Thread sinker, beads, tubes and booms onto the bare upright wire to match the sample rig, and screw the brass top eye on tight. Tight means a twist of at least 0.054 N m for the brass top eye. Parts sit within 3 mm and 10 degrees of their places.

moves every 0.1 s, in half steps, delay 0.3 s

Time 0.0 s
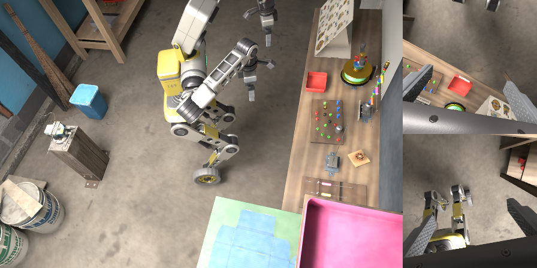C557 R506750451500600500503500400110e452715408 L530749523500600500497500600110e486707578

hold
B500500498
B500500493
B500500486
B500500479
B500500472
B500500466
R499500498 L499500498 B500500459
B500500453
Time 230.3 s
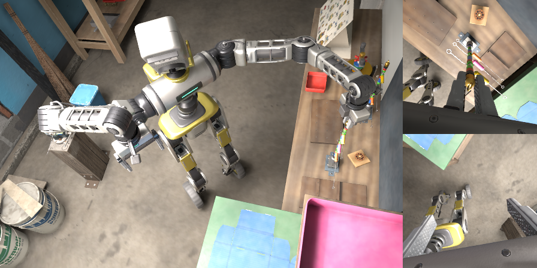C557 R417709359500600500417500445110e352674382 L591762404500600500504500400015e559721467

L500500500500602500500
L500500500500602500500
L500500500500602500500e500492500
L500500500500602500500
L501500502500602500500
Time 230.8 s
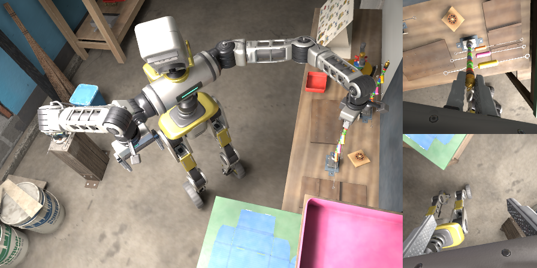C557 R417709359500600500417500445110e352674382 L591762404500600500421500439015e559721467

L501500502500604500500
L501500502500604500500
L501500502500602500500
L501500502500602500500
L503500501500602500500
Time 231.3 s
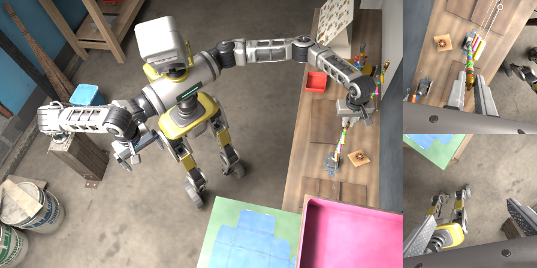C557 R417709359500600500417500445110e352673382 L591762404500600500404500528015e559720467

L503500501500602500500
L503500501500602500500
L503500501500602500500
L503500501499602498500
L502500499499602498500
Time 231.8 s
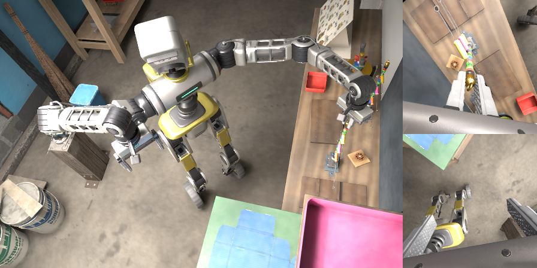C557 R417709359500600500417500445110e352673382 L591762404499600500467500594015e559720467

L502500499500602500500
L502500499500604500500
L502500499500596500500
L502500499500560500500
L502500499499522498500
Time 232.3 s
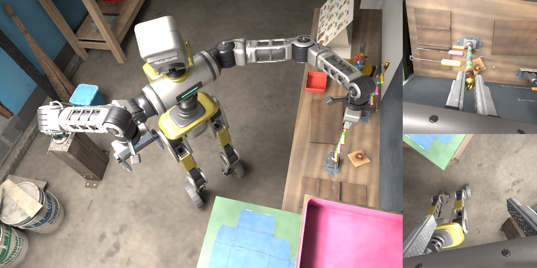C557 R417709359500600500417500445110e352673382 L591762404500600500557500582015e559720467

hold
L502500499500500500500
hold
hold
L502500499499500498511
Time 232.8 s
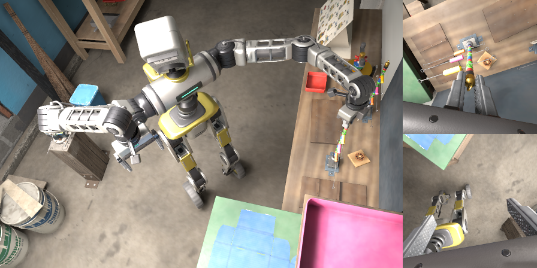C557 R417709359500600500417500445110e352673382 L591762404500600500577500564015e559720467

hold
L502500499500498500500
hold
L499500498500492500500
L500500500500456500500
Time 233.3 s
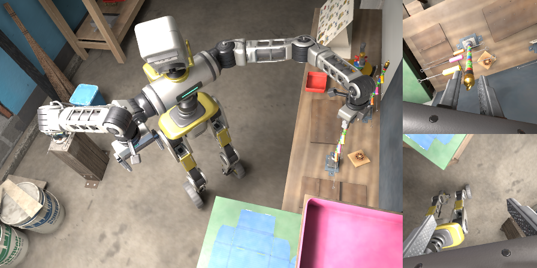C557 R417709359500600500417500445110e352673382 L592762404500600500577500564026e559720467

L500500500500414500500
L498500501500394500500e499494504
L498500501500392500500
L500500500500390500500
L500500500500390500500
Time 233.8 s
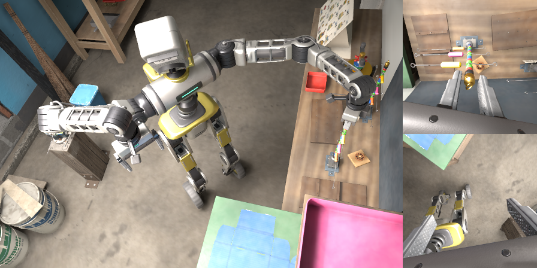C557 R417709359499600500417500445110e352673382 L591762404500600500535500594026e559720467

L500500500500390500500
L500500500500392500500
L500500500500392500500
L500500500500390500500
L500500500500390500500
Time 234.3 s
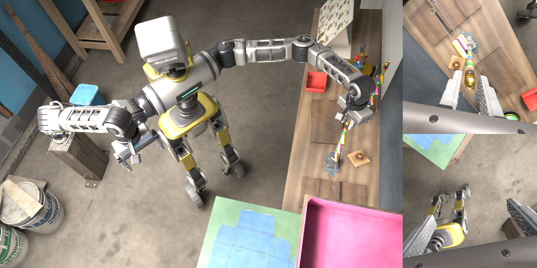C557 R417709359500600500417500445110e352673382 L591762404500600500440500580026e559720467

L500500500500390500500
L500500500500390500500
L500500500500390500500
L500500500500392500500
L500500500499392498500
